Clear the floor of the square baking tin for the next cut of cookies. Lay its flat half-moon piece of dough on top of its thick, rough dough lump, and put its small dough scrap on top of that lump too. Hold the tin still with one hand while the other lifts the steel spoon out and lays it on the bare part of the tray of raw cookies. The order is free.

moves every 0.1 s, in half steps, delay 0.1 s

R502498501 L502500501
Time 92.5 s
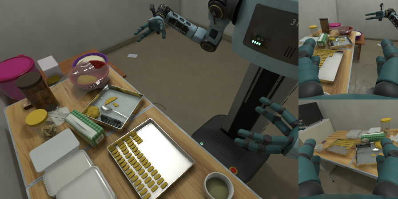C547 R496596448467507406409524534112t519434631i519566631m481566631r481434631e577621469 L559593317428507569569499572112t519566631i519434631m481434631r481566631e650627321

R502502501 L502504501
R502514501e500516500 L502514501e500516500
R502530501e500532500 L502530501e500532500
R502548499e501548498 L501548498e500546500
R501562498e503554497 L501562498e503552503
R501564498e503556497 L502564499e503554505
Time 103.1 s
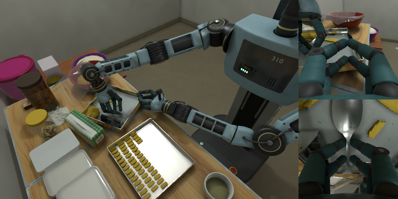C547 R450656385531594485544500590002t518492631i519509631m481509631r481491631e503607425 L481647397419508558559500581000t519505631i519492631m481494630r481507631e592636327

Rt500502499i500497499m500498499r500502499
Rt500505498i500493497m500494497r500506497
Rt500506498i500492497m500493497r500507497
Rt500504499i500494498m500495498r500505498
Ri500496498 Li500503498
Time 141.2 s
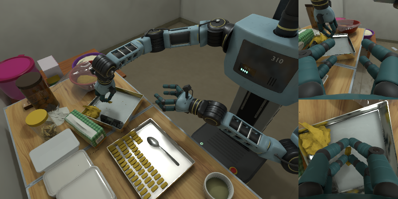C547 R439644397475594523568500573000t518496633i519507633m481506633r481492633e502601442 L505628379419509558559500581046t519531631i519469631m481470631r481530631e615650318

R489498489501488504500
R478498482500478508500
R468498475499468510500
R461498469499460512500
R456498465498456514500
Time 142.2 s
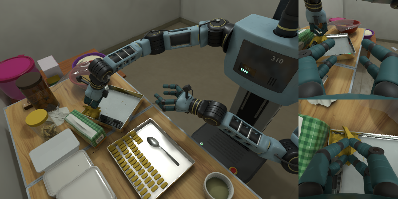C547 R424644386455589506527507596000t518496633i519507633m481506633r481492633e502601437 L505628379419509558559500581046t519531631i519469631m481470631r481530631e615650318

R476512481499474510500
R485520488498484506500
R492524492
R499520496
hold
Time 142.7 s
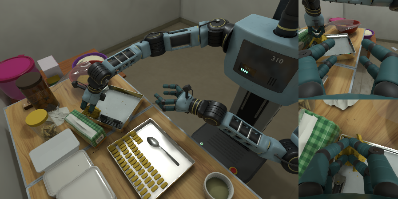C547 R420648383452588500515508599000t518496633i519507633m481506633r481492633e502602436 L505628379419509558559500581046t519531631i519469631m481470631r481530631e615650318

hold
hold
R502498501
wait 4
Rt500504497i500492496m500494496r500506497
Rt500497498i500500497m500502498r500499498
Rt500491498i500506498m500507498r500495498
Ri500507499m500508499r500494499
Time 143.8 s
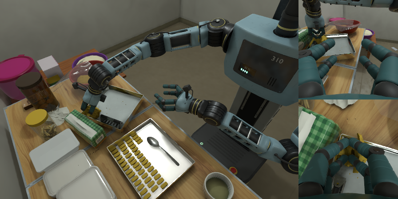C547 R420649383452587500515508599000t518494632i519508632m481507632r481492632e502603436 L505628379419509558559500581046t519531631i519469631m481470631r481530631e615650318

Rt500494500
Ri500503500m500503500
hold
hold
hold
R502402499
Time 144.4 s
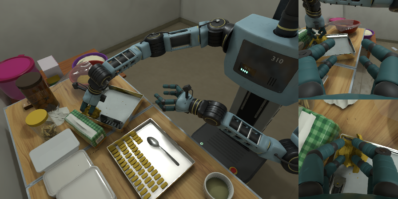C547 R420649383452587500515508599011t518486631i519514632m481514631r481486631e502603436 L505628379419509558559500581046t519531631i519469631m481470631r481530631e615650318

R502318499
R504310501
R506366502
R504432501
hold
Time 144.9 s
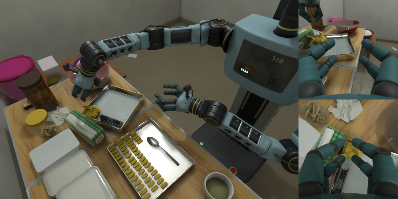C547 R420622383451587500515509599011t518486631i519514632m481514631r481486631e501592434 L505628379419509558559500581046t519531631i519469631m481470631r481530631e615650318

hold
hold
hold
hold
R502500499499494504500t500498500i500502500m500502500r500498500
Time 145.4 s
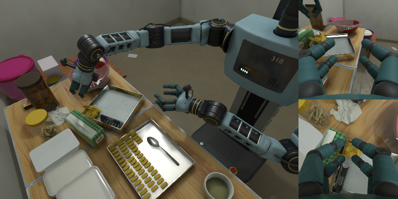C547 R420620383452587500515508599011t518486631i519514632m481514631r481486631e501591434 L505628379419509558559500581046t519531631i519469631m481470631r481530631e615650318

R505504497498488506500
R507510496499478510500
R510514494498470514500
R510518492498464516500
R511520491495460517500
